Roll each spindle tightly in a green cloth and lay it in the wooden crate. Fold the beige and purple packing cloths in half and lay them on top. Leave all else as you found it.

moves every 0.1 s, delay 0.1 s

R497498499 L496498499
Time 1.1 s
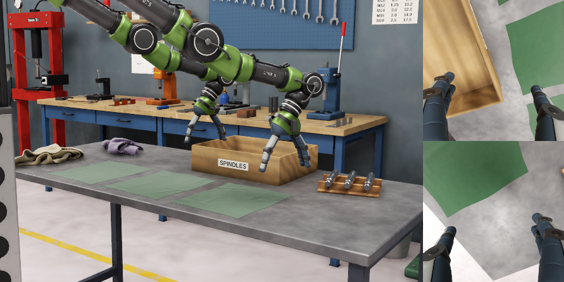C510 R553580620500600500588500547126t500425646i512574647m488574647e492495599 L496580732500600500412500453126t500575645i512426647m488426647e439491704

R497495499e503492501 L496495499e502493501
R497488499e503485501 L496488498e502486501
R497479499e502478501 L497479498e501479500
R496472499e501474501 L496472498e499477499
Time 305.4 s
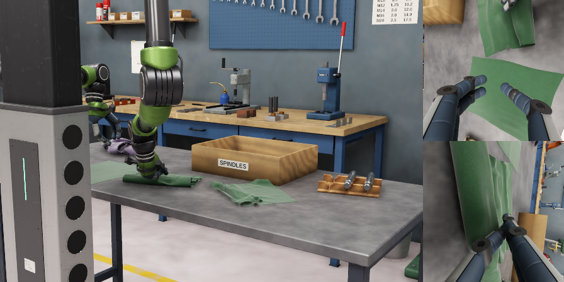C510 R458608693524557579517418555000t500522642i512525658m488524658e469522585 L412579720538589524451541423023t500521646i512480646m488480646e360519644

R505499518
R505500517t500514489
R505500518t500515488m500490499
R505500517t500516488i500490498
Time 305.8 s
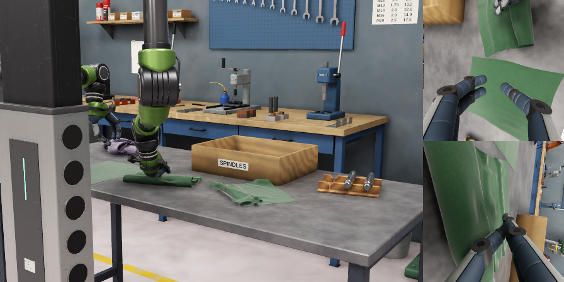C510 R459608698524557579517418555000t500522642i512525658m488524658e467523589 L412579720538589524451541423023t500521646i512480646m488480646e360519644

R505500516t500518487m500489499
R504499514t500517488i500489499m500490499
R503500510t500516488m500491499
R502500507t500517487i500490498m500492499
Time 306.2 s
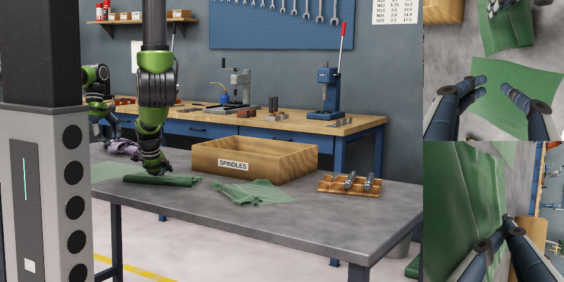C510 R461608704524557579517418555000t500522642i512525658m488525658e465524593 L412579720538589524451541423023t500521646i512480646m488480646e360519644

R502500504t500515488
Rt500516487i500490499m500491499
Rt500515488m500490499
Rt500514489i500490498
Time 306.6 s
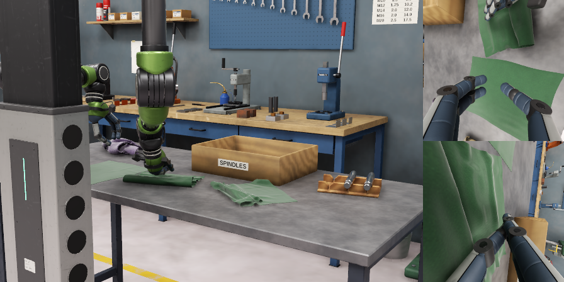C510 R462608706524557579517418555000t500523642i512525658m488525658e464524595 L412579720538589524451541423023t500521646i512480646m488480646e360519644

Ri500491498m500491499
Rt500514490i500491497
R499498498m500492499
R498496497t500516488i500493497
R498493493t500512490m500491499
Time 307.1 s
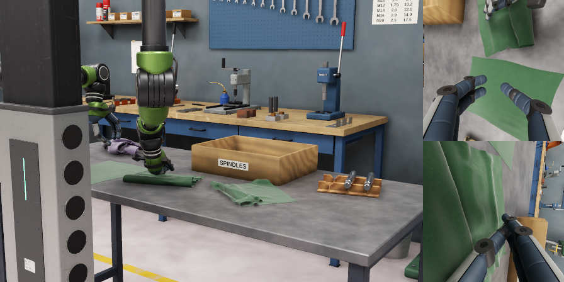C510 R462608706524557579517418555000t500524641i512523657m488526658e464524595 L412579720538589524451541423023t500521646i512480646m488480646e360519644

R497492489t500512489i500490498m500490499
R495493484t500511490i500492499
R494495480t500511491i500493500
R493497477t500511491
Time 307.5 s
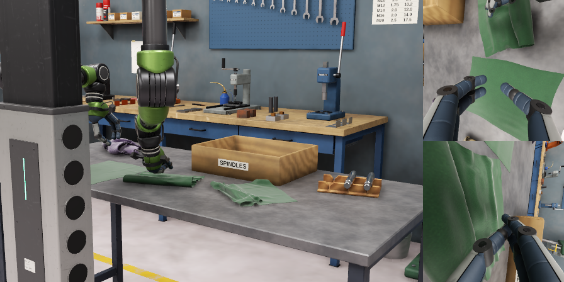C510 R461605702524557579517418555000t500524640i512523656m488526658e465523592 L412579720538589524451541423023t500521646i512480646m488480646e360519644

R493498476
R493499475t500511491i500494500
R492499476
R493502478t500511490i500494500m500491499
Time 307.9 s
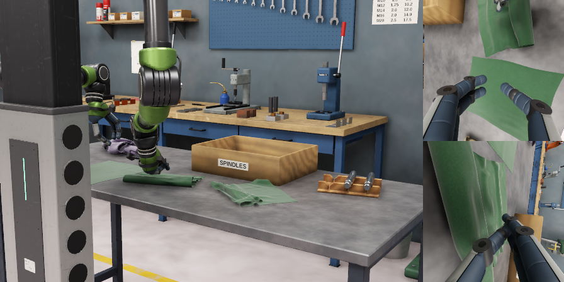C510 R458605695524557578517418555000t500524641i512524657m488526658e468522586 L412579720538589524451541423023t500521646i512480646m488480646e360519644

R494507483i500495500
R497511487t500510490m500490499
R498512493
R498509497t500511489i500496500
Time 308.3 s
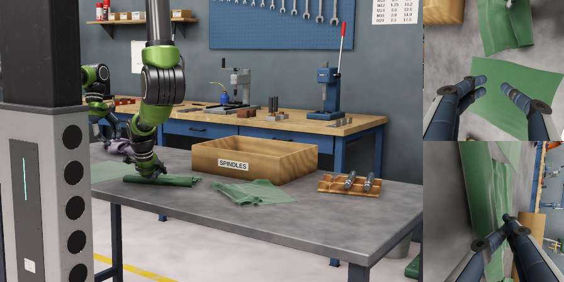C510 R457607689524557579517418555000t500523640i512525658m488525658e470521582 L412579720538589524451541423023t500521646i512480646m488480646e360519644

hold
R499502499t500513489i500495500
Rt500515489i500492499m500490499
Rt500518487i500489499
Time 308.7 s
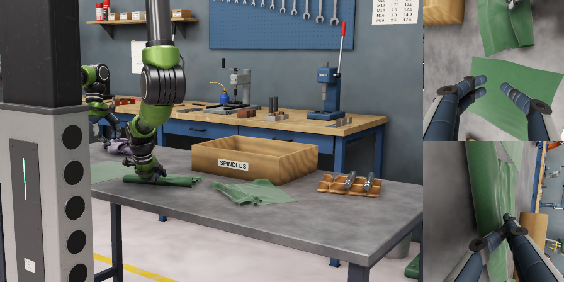C510 R456609689524557579517418555000t500523640i512526658m488524658e470521583 L412579720538589524451541423023t500521646i512480646m488480646e360519644

Rt500520485i500488499
Rt500522483i500486499
R501500502t500523481i500487498
R501500504t500519485i500488499
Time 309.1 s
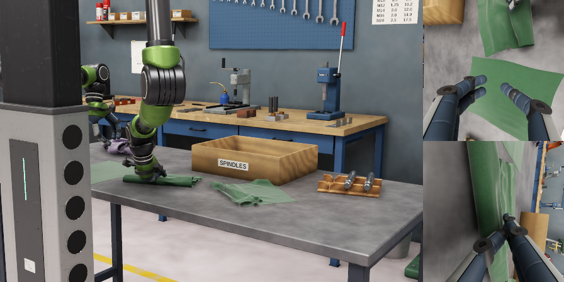C510 R456609689524557579517418555000t500525641i512526658m488526658e470521583 L412579720538589524451541423023t500521646i512480646m488480646e360519644

R502499508t500516487i500489499
R503499511t500514489i500490499
R504499513t500514489i500487498
R505500514t500514490i500487498m500488499
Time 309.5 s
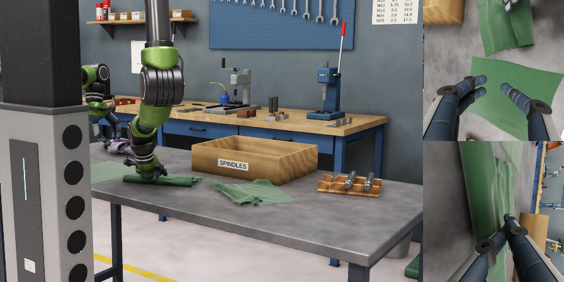C510 R457609691524557579517418555000t500525641i512527658m488527658e469522584 L412579720538589524451541423023t500521646i512480646m488480646e360519644

R505499516t500514490i500486497
R505499517t500513491i500486497m500490499
R505499517t500512492i500489497m500490499
R505500518i500492498m500490499
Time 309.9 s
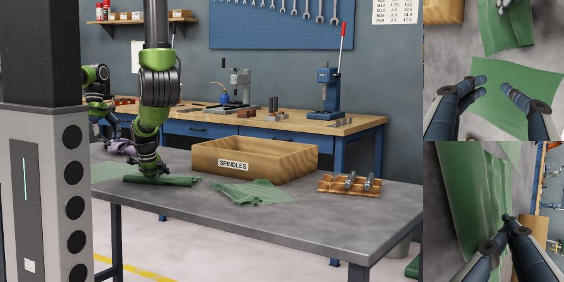C510 R459609697524557579517418555000t500525641i512524657m488527658e467523588 L412579720538589524451541423023t500521646i512480646m488480646e360519644

R506500517t500509493i500491498
R505500517t500509494i500491499
R505499516i500490499m500489498
R504500513t500510492i500492499
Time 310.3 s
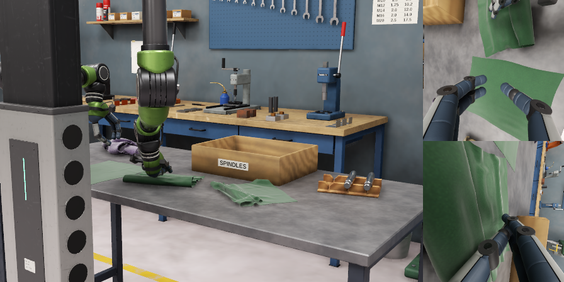C510 R460609702524557579517418555000t500525641i512524656m488527658e465524592 L412579720538589524451541423023t500521646i512480646m488480646e360519644

R503499511t500509493i500491499m500489498
R502500507i500492500m500488498
R501500504t500510492i500491500m500488499
Rt500510491i500492500
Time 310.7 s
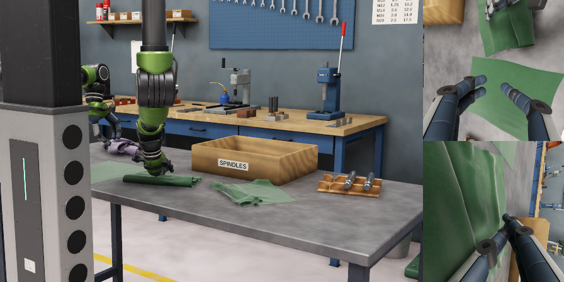C510 R462609706524557579517418555000t500525641i512525657m488525657e464524595 L412579720538589524451541423023t500521646i512480646m488480646e360519644

Rt500510490i500492500
Rt500511489i500493500m500490499
Rt500511490
Rt500511491i500489499
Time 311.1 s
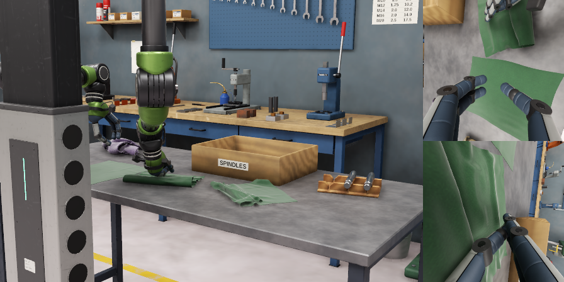C510 R462609706524557579517418555000t500524640i512526658m488524657e464524596 L412579720538589524451541423023t500521646i512480646m488480646e360519644

R500498499i500492499
R499495497i500493499
R498493494m500492500
R497491491t500511492i500495499
R496491486t500510492i500495499
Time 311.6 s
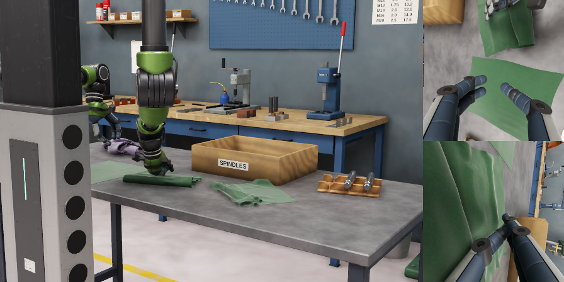C510 R461608706524557579517418555000t500524640i512524658m488525658e465524595 L412579720538589524451541423023t500521646i512480646m488480646e360519644

R495493482i500494499m500492499
R494496479i500494500m500491499
R494498477
R493498477t500509493i500494500m500491499
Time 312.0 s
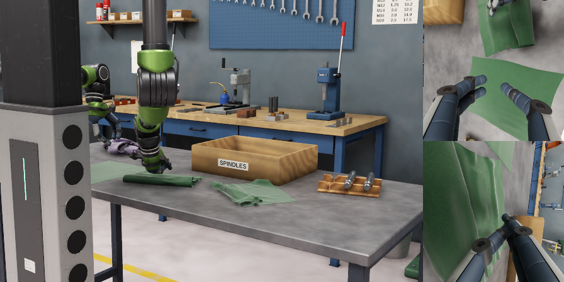C510 R460606701524557578517418555000t500524640i512524657m488525658e466523590 L412579720538589524451541423023t500521646i512480646m488480646e360519644

R493500477t500510493i500494500
R494503481i500493499
R496509485i500492499m500493500
R497512491i500491498m500492499
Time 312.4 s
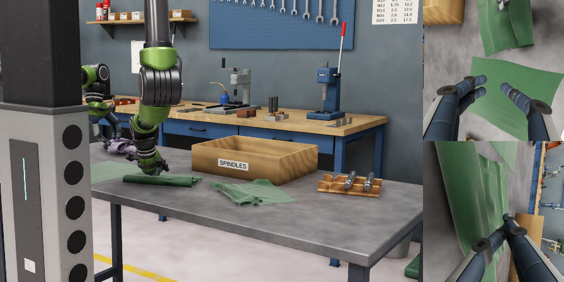C510 R458605694524557578517418555000t500523641i512526658m488524658e469522585 L412579720538589524451541423023t500521646i512480646m488480646e360519644

R498512495t500511493i500490498m500493500
R499510497i500490497m500494500
R499505499t500513491i500490497m500493499
Rt500514489i500490498m500492499
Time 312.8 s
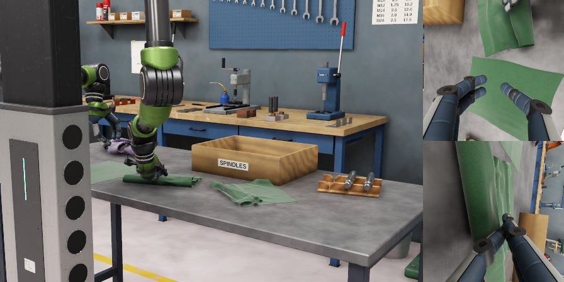C510 R457609691524557579517418554000t500524642i512525658m488526658e469522585 L412579720538589524451541423023t500521646i512480646m488480646e360519644

Rt500516488i500493499m500490499
Rt500519485i500491499
Rm500489499
Rt500520483
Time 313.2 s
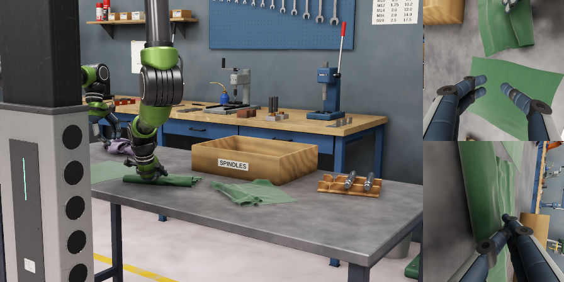C510 R457610691524557579517418555000t500526641i512524657m488528658e469522585 L412579720538589524451541423023t500521646i512480646m488480646e360519644

Rt500522482m500488499
R500500501t500523480
R501500504
R502500507t500514489i500489499m500487499
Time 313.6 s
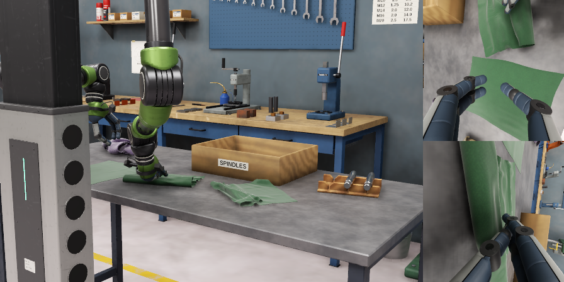C510 R457610691524557578517418555000t500527640i512525657m488529658e469522585 L412579720538589524451541423023t500521646i512480646m488480646e360519644

R503500510t500511491
R503500511t500511492
R504500511t500511492i500490499
R504500510t500515489
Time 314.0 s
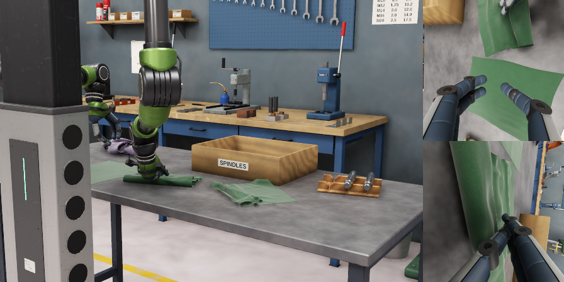C510 R458610695524557579517418555000t500525641i512524657m488527658e468522587 L412579720538589524451541423023t500521646i512480646m488480646e360519644

R503500509t500516488i500490499m500488499
R502499507
R501500505t500512491
Rt500511492i500489499
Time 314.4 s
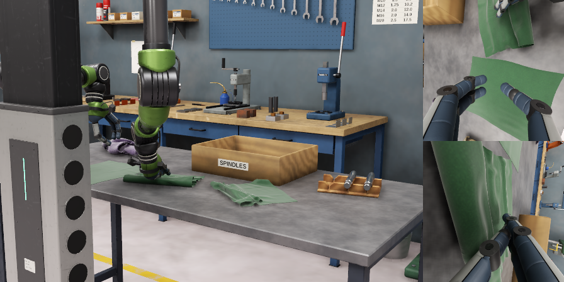C510 R459610698524557579517418555000t500526641i512525658m488527658e467523589 L412579720538589524451541423023t500521646i512480646m488480646e360519644

hold
Rt500513491i500490499
Rt500514489
Rt500516488
Rt500518486
Rt500520484
R500501499t500513490
R500501500t500511492i500489499
R500502501
R501502503t500513490
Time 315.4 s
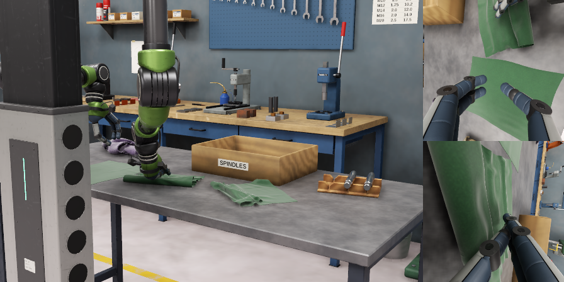C510 R459610698524557579517418555000t500526641i512526658m488527658e466523590 L412579720538589524451541423023t500521646i512480646m488480646e360519644

R502502506t500515489
R503502508t500516487
R504502510t500518485
R504502511t500520484
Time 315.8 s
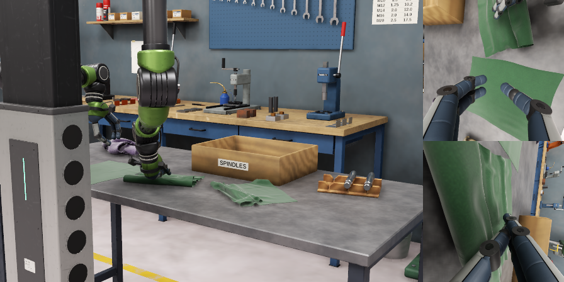C510 R459610700523557578517418555000t500526640i512526658m488527658e466523591 L412579720538589524451541423023t500521646i512480646m488480646e360519644

R505502512t500521482
R504502511t500523480
R504501509t500523479i500490499 L500499500
R503501507t500525477
